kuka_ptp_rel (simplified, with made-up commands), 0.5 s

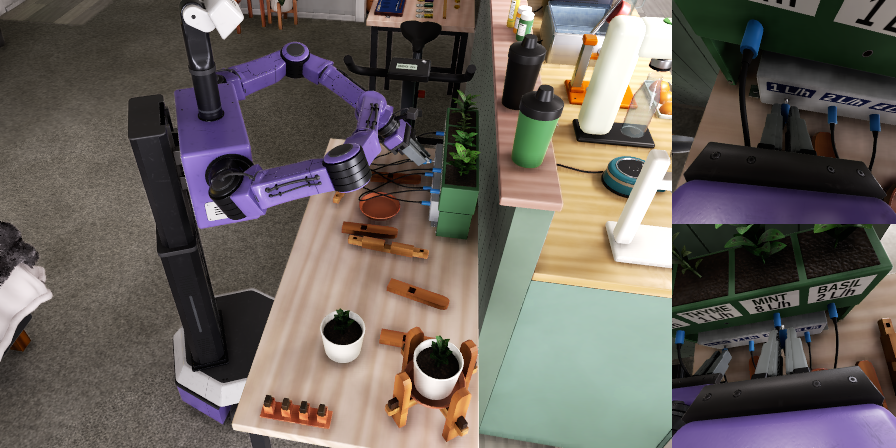R joints 115 27 72 100 33 103 67, 603 -120 160, 64 -31 -70, -43 -90 0, 11. L joints 98 24 69 83 52 43 42, 688 26 45, 66 -32 -68, -43 -90 0, 11. Torso joints 692. Base. Camera 47 -1292 1086, 19 71 -68, 97 -26 -1

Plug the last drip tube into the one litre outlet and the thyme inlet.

R: PTP_REL {A1 -0.40, A2 -0.02, A3 0.00, A4 -0.60, A5 0.07, A6 -0.44, A7 -0.20}
R: GRIP(0.0)
L: PTP_REL {A1 -1.45, A2 -2.75, A3 0.54, A4 -5.07, A5 1.97, A6 -1.52, A7 -2.06}
L: GRIP(0.0)
SET_base({forward -0.2, left 0.0, turn_left 0.04})
